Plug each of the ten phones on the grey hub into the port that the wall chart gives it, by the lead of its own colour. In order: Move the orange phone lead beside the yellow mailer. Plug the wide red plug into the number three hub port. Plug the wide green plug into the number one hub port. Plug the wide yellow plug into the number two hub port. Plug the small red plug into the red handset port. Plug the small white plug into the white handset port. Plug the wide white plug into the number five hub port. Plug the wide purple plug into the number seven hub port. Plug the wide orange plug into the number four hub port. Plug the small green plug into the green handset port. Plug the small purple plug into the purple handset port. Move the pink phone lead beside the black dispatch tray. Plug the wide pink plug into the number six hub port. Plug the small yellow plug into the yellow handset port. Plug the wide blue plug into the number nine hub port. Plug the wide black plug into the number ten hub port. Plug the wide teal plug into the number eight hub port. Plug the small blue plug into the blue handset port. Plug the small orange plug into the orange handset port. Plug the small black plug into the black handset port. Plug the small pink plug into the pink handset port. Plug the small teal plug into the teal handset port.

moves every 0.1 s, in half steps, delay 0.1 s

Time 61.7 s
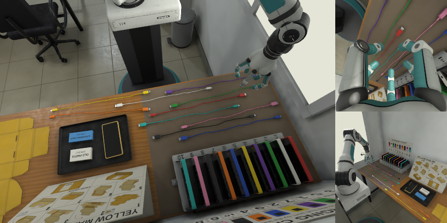C567 R582658354488599497490496401067t500459647i539487647m525533647r476533646l460487647e514547403

R497536503e502542500
R498536500e502544500
R498538500e502544500
R496532501e500542500
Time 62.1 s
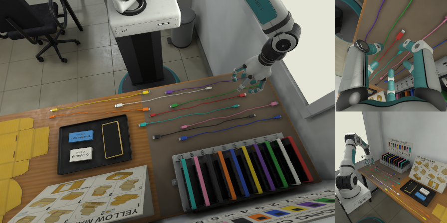C567 R582665354488599497490496401067t500459647i539487647m525533647r476533646l460487647e514554403

R497516503e499530502
R499502502
hold
hold
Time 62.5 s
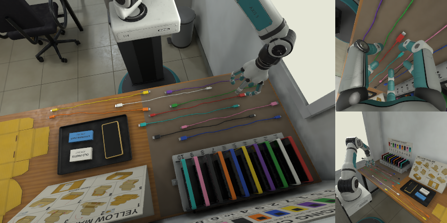C567 R582670354488599497490496401067t500459647i539487647m525533647r476533646l460487647e513560404

hold
hold
R509516504
R520532505
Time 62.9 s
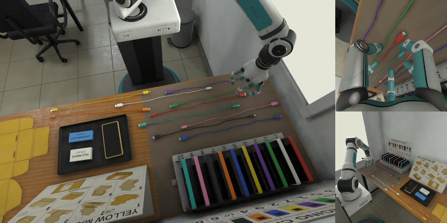C567 R583670354488599497490496401067t500459647i539487647m525533647r476533646l460487647e514561403

R526538506
R524534506
R516526506
R509514504501500498500
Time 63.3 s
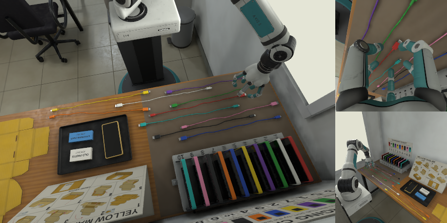C567 R588678355487599497490496401067t500459647i539487647m525533647r476533646l460487647e518567403

R503504503
hold
hold
hold
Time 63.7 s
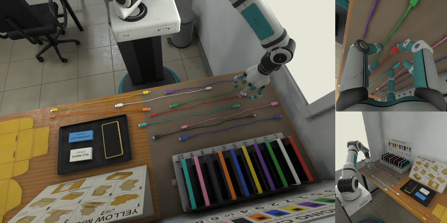C567 R589680356488599498490497401067t500459647i539487647m525533647r476533646l460487647e519568402

R498498500
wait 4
R496496501
hold
hold
hold
R488512495
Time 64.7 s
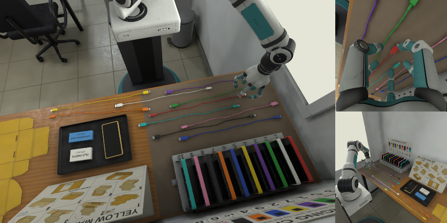C567 R589680356488599498490497401067t500459647i539487647m525533647r476533646l460487647e519568402

R479524491498498500500
R479524491
R486518493500498500500
R493518496
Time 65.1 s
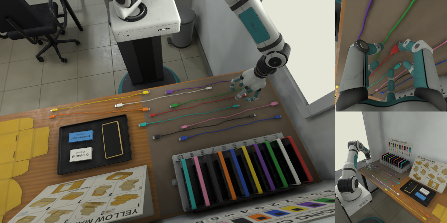C567 R586685354488599497491496401067t500459647i539487647m525533647r476533646l460487647e519569400

R496520501
R499518502
R499516502
R496512501
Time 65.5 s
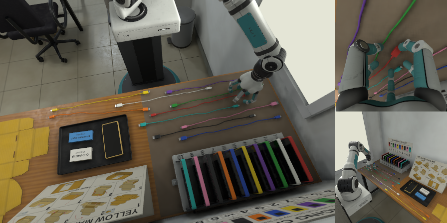C567 R586688353488599497491496400067t500459647i538487646m525533647r476533646l460487647e520571400

R494510501i503500502
hold
Ri504500503
Rt500502500i503501502m498498500r501499500l502500500
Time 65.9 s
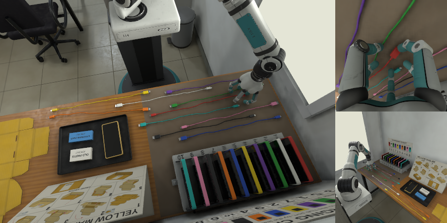C567 R586689353490599497491496400067t500459647i537487645m524533647r476533646l460487647e520571400

R492510502500500502500t500505500i499502502m496495500r503496500l505501500
R492510502500500500500t500505500i498502502
R492510502500500500500t500505500m497495500r503496500l505501500
R490510500500500500500t500505500i498502501m497495500r503496500l505502500
R490510500502502500500t500505500i498502501m497495500r503496500l505502500
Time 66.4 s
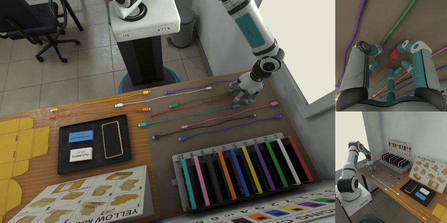C567 R587689353492600497491497400055t500464647i535488646m521528647r479529646l465488647e519570400

R490510500502502500500t500505500i497502501m496495500r503496500l505502500
R490510500500500500500t500505500m496495500r503496500l505502500
R490510500500500500500t500505500m496495500r503496500l505501500
Rt500505500m496495500r503496500l505501500
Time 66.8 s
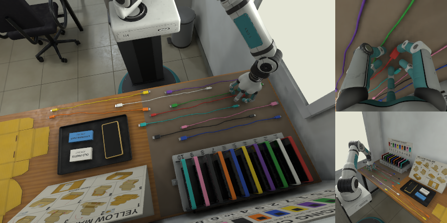C567 R586689353496600498491498400043t500471647i535487646m517522647r482525646l471491647e518569399

R490512502500500500500t500505500m496495500r503496500l505502500
R490512502502500500500t500505500m496495500r503496500l505502500
R490512500502500500500t500505500i497502501m496495500r503496500l505502500
Rt500505500m496495499r503496500l505502500
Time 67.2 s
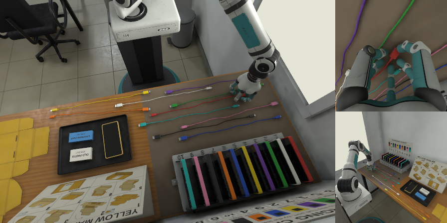C567 R586689353499600499491499400030t500477647i535488646m512517647r485520647l476492647e517568399

R490512502500500502500t500505500m496495499r503496500l505502500
R490512502500500500500t500505500m496495500r503496500l505502500
R490512502500500500500t500505500i496502501m497496500r503496500l506502500
R490512502502500500500t500505500i499501501m500499500r503496500l506501500
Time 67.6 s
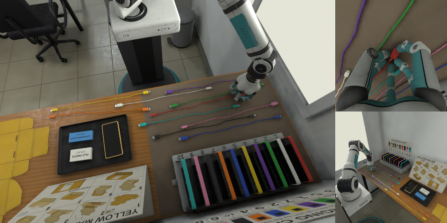C567 R586689353502600499491499400019t500482647i535487646m509512647r488516647l481494647e516567399

Rt500500499i501501501r503496500l506502500
R490514502500502502500i501501500r503495500l506502500
R492514502500502500500r503495500l506502499
Rr504495500l507502499
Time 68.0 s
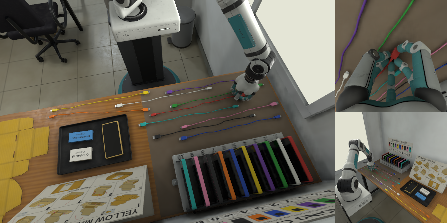C567 R586690353504600500491500400016t500483647i535488646m509513647r491512647l487496647e515566399

Ri502500501r504495499l507502500
R492510502r504494500l508503501
R492510502501500504500r505493501l506503501
Ri501500501r504493500l500501498
